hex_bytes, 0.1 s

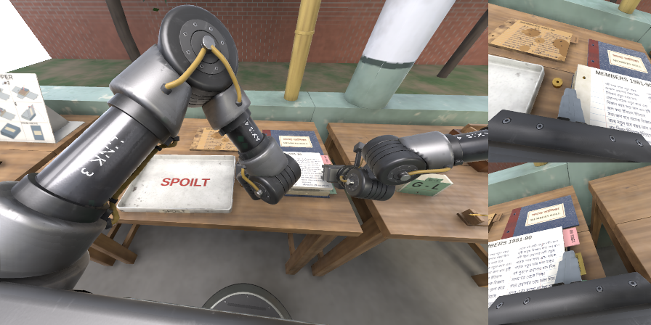R 308 439 399, 6 60 80, 100 -2 -6, 0. L 32 437 413, 1 59 81, 100 2 -3, 0. Base. Head 6 46. Camera 501, 0 72 70, 100 0 0

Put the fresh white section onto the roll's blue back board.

7F77FB807800800800FFF7FA7FB804800800800FF0800800800800800
